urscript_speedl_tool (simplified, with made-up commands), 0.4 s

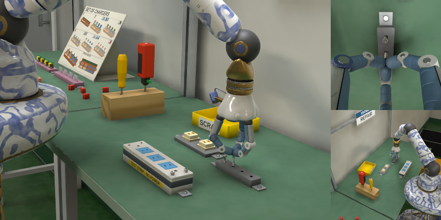R 170 419 1065, -1 100 0, 100 1 2, 3, tips 0 -10 133, 8 5 133, -8 4 133. Base. Camera 467, 1 28 96, 100 -3 0

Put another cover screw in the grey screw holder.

speedl(in_tool([0.001, 0.001, 0.010, 0.00, 0.00, 0.00]), a=5)
rq_move(255)
set_thumb([0.000, 0.000, 0.000])
set_index([0.000, 0.000, 0.000])
set_middle([0.000, 0.000, 0.000])
set_base([0.000, 0.000, 0.000])
